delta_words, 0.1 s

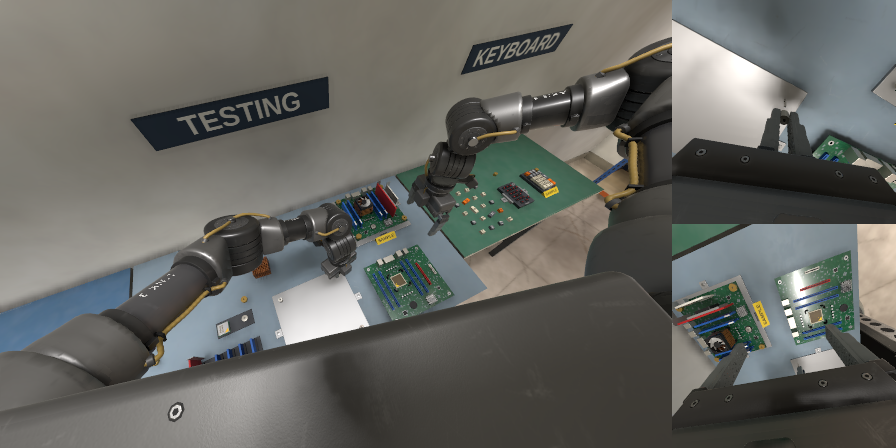R 252 541 382, 0 100 0, 33 0 -94, 110. L 9 754 287, 0 100 -1, 77 0 63, 12. Base. Camera 813, 0 84 55, 100 0 0

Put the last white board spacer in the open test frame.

R right 0 L left 1 down 1 close 12 B500500500
